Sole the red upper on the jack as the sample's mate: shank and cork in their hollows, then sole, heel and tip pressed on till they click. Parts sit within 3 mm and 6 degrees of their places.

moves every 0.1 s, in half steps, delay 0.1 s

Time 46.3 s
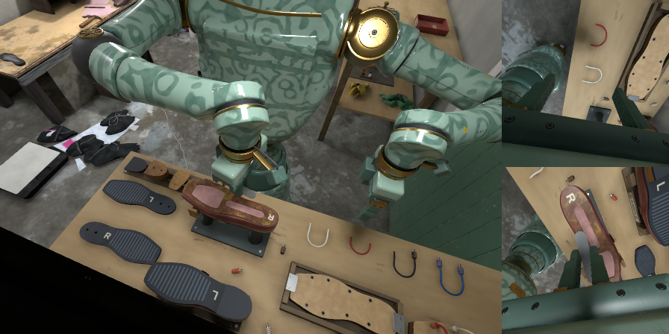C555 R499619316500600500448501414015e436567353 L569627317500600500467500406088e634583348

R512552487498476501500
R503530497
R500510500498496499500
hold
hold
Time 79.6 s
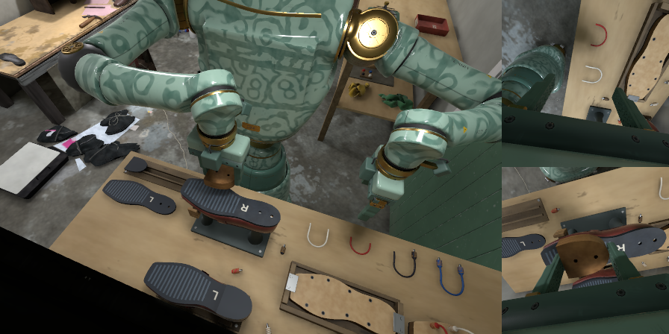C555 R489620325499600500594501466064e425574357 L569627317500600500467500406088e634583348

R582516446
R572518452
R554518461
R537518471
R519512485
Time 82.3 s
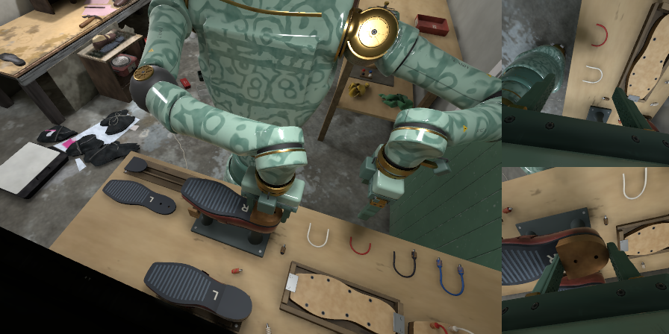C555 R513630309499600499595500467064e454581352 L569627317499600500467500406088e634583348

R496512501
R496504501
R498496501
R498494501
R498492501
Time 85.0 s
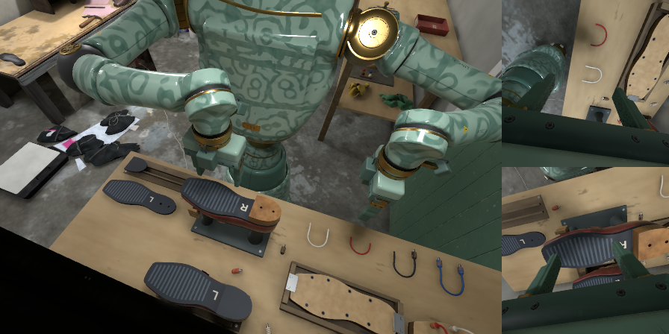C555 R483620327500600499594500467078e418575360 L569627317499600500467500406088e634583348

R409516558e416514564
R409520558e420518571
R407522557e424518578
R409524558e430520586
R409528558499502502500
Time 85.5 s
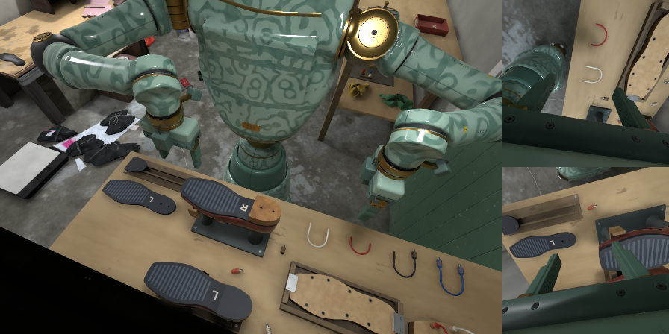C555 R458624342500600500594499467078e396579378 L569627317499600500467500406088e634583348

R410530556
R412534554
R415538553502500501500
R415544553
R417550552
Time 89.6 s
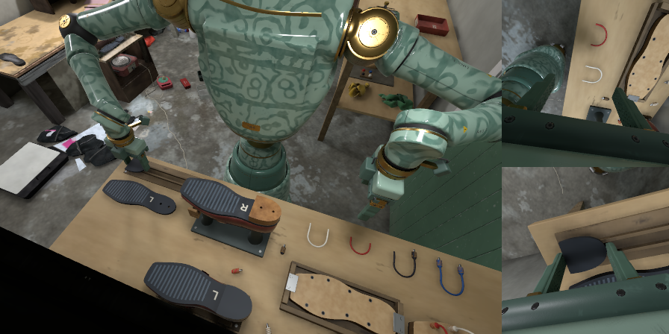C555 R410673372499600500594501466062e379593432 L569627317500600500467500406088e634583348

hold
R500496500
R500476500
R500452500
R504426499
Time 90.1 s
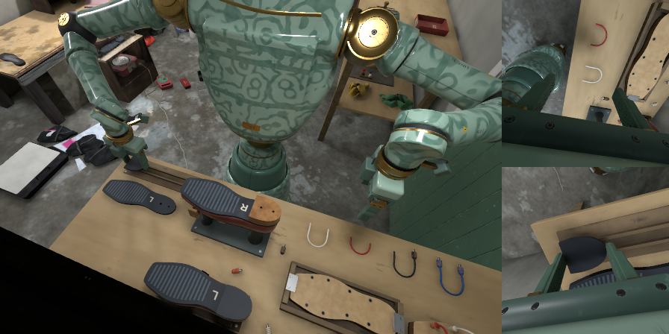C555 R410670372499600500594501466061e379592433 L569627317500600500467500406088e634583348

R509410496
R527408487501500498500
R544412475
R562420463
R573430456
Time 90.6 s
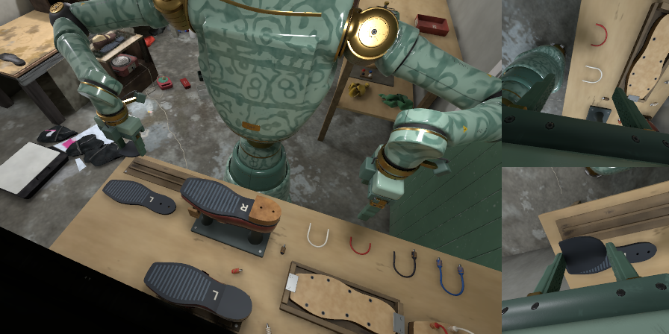C555 R417647368500600499594500466061e377586430 L569627317500600500467500406088e634583348

R580440452
R582446450
R585452449
R585456447
R587460448
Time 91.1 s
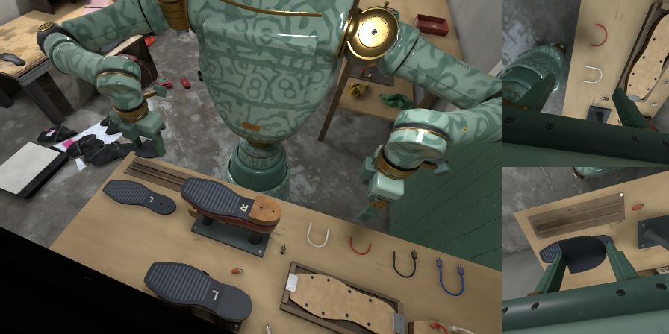C555 R438632355499600500594501466061e382586404 L569627317500600500467500406088e634583348

R587464448
R590466446
R590468444499498498500
R590472446
R590474444
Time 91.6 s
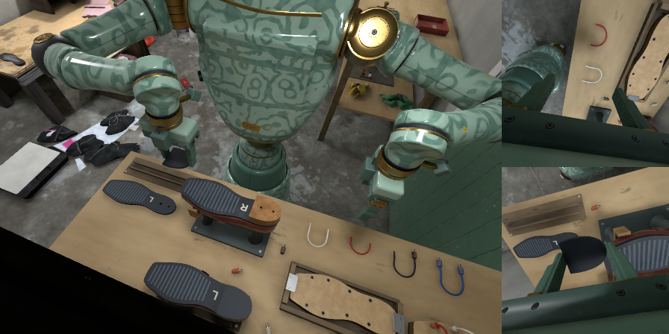C555 R462623340499600500594501466061e397579376 L569627317500600500467500406088e634583348

R592476445
R592478445
R593482443
R593484443499500498500e596496454
R591490442
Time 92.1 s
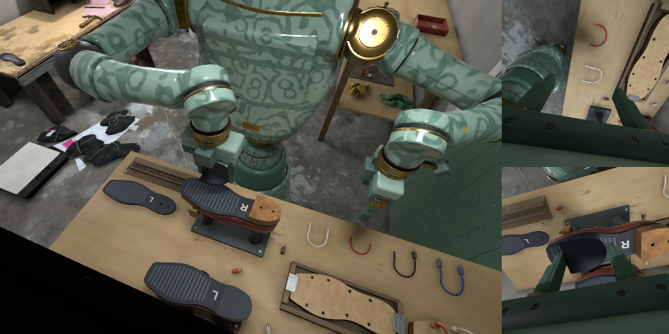C555 R487618325499600500594501466061e420573359 L569627317500600500467500406088e634583348

R590494444
R585500447
R578506451
R556516464
R536522477
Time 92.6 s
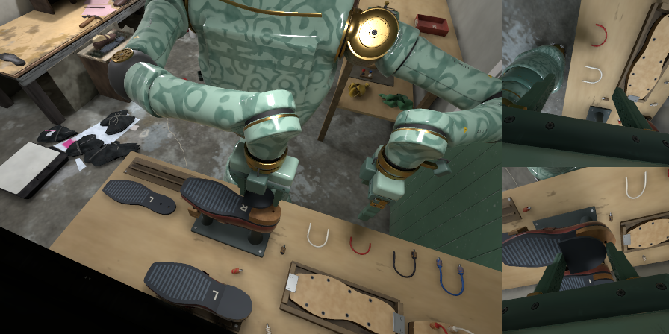C555 R509618311499600500594501466061e447572351 L569627317500600500467500406088e634583348

R514516487
hold
R498502499500500500500
hold
hold
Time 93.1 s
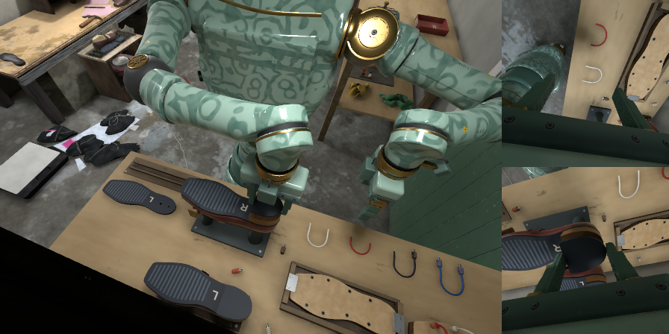C555 R512620309499600499594500466061e454575351 L569627317500600500467500406088e634583348

hold
hold
hold
hold
R498498501500500500506
hold
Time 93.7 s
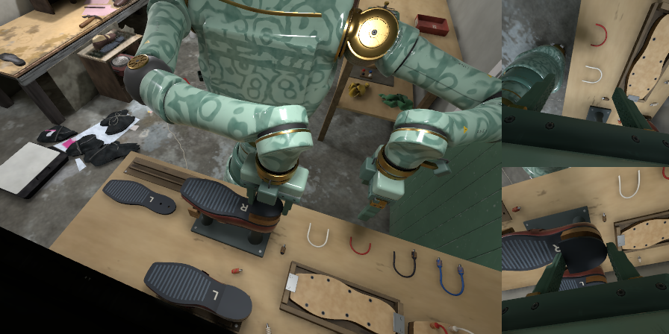C555 R512621309499600500594501466063e454575351 L569627317499600500467500406088e634583348

R500498500500500500506
hold
hold
R499500502
hold
R499500502500500500506
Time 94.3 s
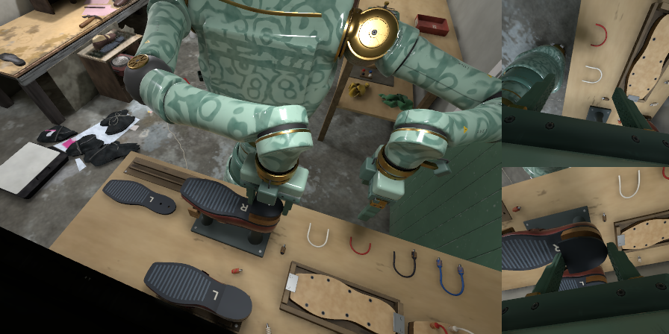C555 R512620309499600500594501466064e454575351 L569627317499600500467500406088e634583348

hold
R499502502500500500490
R499510502502498501500
R498514501501498502500
R499512502
R499508502
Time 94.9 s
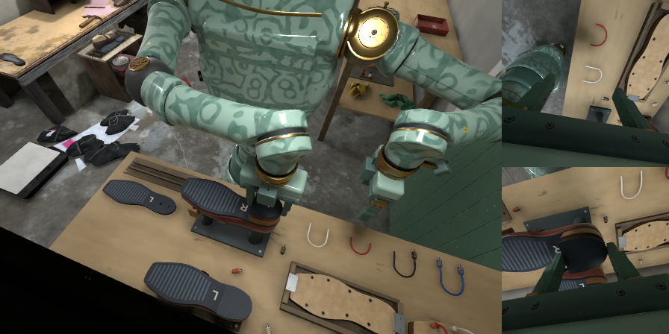C555 R512622309498600500594502467064e454576351 L569627317500600500467500406088e634583348

R499508502
R500510500
R500512500
R500518500
R500524500
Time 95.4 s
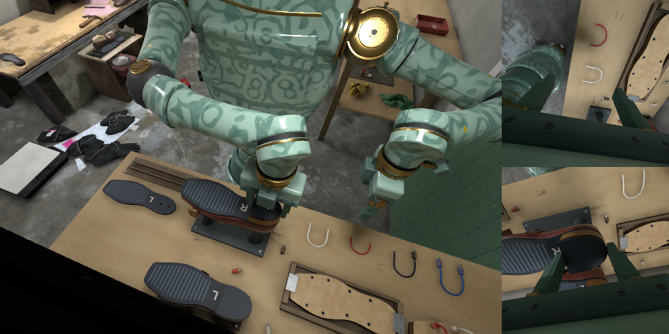C555 R512625309498600500594502467064e454577351 L569627317500600500467500406088e634583348

R498528501
R496530501
hold
R498526499
hold
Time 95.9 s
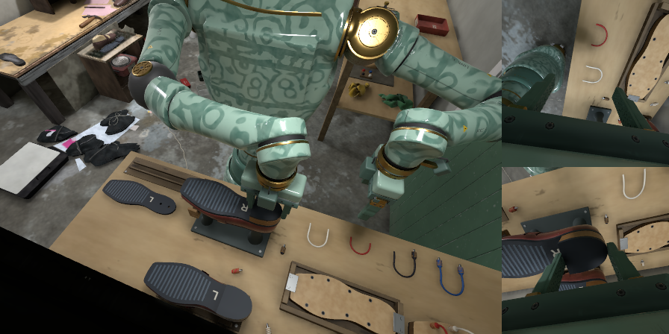C555 R512626309498600500595502467064e454578351 L569627317499600500467500406088e634583348

hold
R496518501
R496512501
R496504499
R498498501
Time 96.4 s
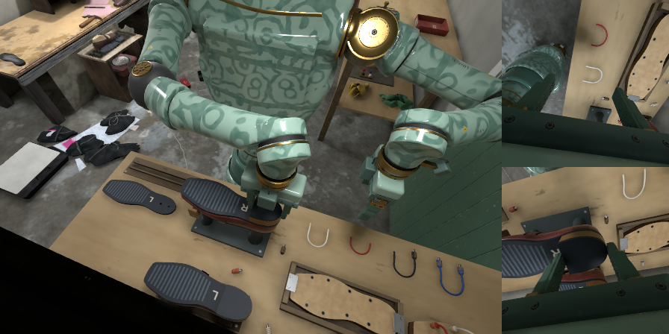C555 R512626309498600500595502467064e454578351 L569627317499600500467500406088e634583348

R498494501
hold
R500494500
hold
R499494502
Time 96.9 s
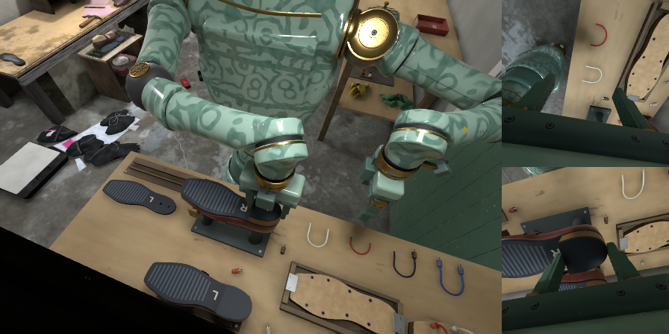C555 R512626309499600500594501467064e453578351 L569627317499600500467500406088e634583348

hold
hold
R499494502501500502510
hold
hold
hold
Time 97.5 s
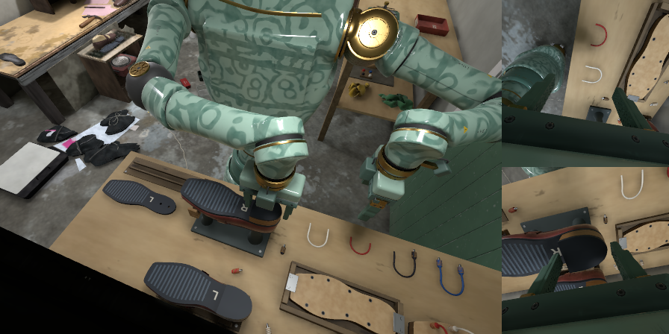C555 R512625309500600500594500467074e453578351 L569627317500600500467500406088e634583348

hold
hold
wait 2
R499472502500500500536
R496446507
R483444537
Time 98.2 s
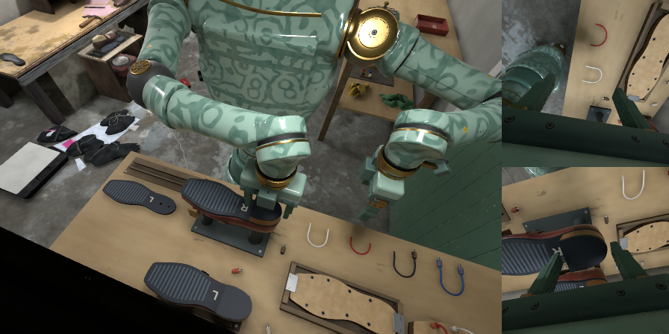C555 R512623309499600501594502467085e454576351 L569627317499600500467500406088e634583348

R472460569
R463476589
R460488597
R465494590
R468496578
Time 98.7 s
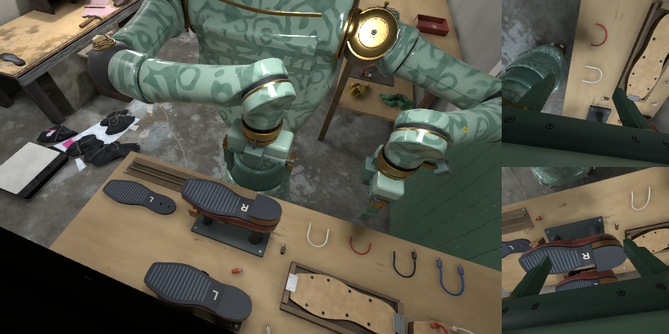C555 R505613326499600499594501467110e438568353 L569627317499600500467500406088e634583348

R475496559
R481496545e475496508
R491498526
hold
hold
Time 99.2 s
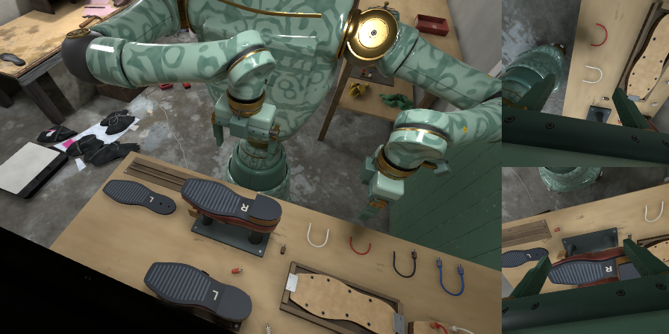C555 R499613340499600500594501467110e429566355 L569627317499600501467500406088e634583348

hold
hold
hold
hold
hold
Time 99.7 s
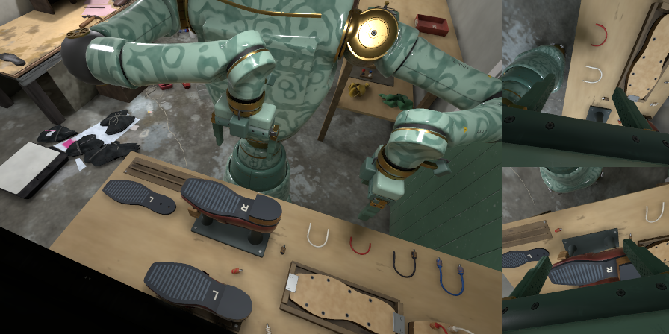C555 R499613340499600501594502467110e429566355 L569627317500600500467500406088e634583348

hold
hold
hold
hold
hold
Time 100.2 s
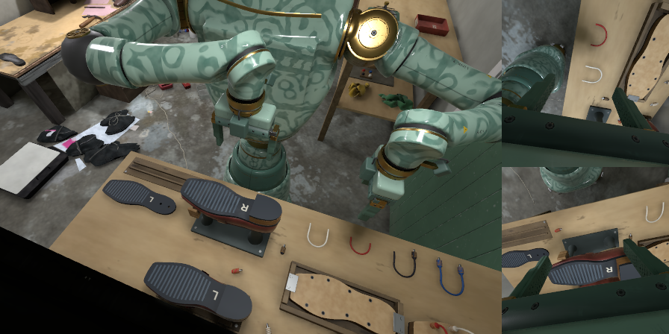C555 R499613340499600501594502467110e429566355 L569627317499600500467500406088e634583348

done
